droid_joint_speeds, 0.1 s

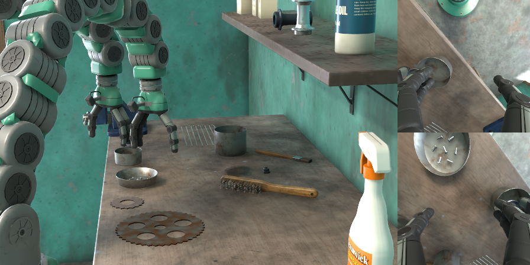R joints -1 12 -7 17 9 25 -81, 654 -126 949, -1 -4 -100, 5 100 -4, 112, tips 0 -65 145, 12 64 147, -12 65 147. L joints -21 13 4 16 -7 26 -74, 659 45 948, 0 3 -100, 4 100 3, 113, tips 0 65 146, 12 -65 146, -12 -64 147. Camera -682 -1196 1423, 80 55 -25, 57 -82 -2

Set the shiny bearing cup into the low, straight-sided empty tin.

[-0.03, 0.03, -0.03, -0.04, 0.00, 0.02, -0.01, 0.05, 0.000, 0.000, 0.000, 0.000, 0.000, 0.000, 0.000, 0.000, 0.000, 0.05, 0.01, 0.02, -0.01, -0.03, 0.01, -0.02, 0.05, 0.000, 0.000, 0.000, 0.000, 0.000, 0.000, 0.000, 0.000, 0.000]
